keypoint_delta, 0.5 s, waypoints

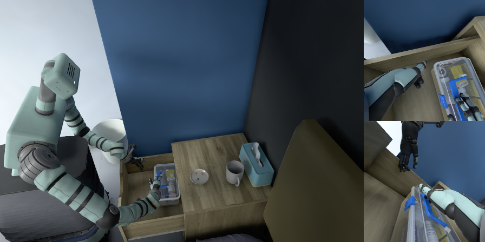R -173 1156 775, 1 90 44, 18 -43 88, 10, tips 58 74 73, 25 93 100, 4 99 106. L -258 1103 858, 69 53 -49, 10 -75 -65, 0, tips 55 -80 67, 20 -68 88, 4 -71 93. Base. Camera 1546, -2 65 76, 100 3 0

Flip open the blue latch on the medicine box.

R465500498500499503498503495t499501500i500499501m502498501 L502559440527498545514501531t500499500i500500501m500500500 B500500500
